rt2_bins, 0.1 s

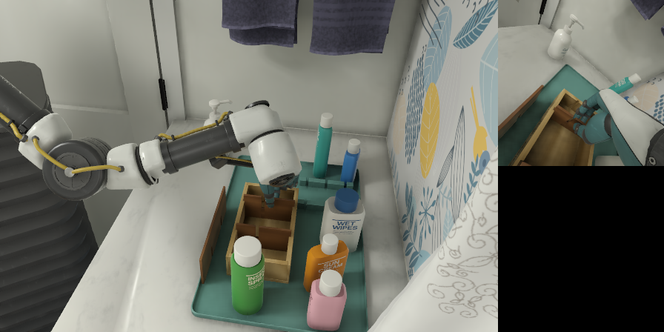R 517 -431 69, 3 2 -100, 58 82 3, 1, tips 15 38 123, 23 53 125, 6 53 124, -10 43 55, -22 42 51. Base. Camera 188 -989 674, 35 70 -62, 90 -44 1

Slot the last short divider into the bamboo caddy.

0 128 128 128 128 128 128 255 128 128 128 128 128 128 128 128 128 128 128 128 128 128 128 128 128 128
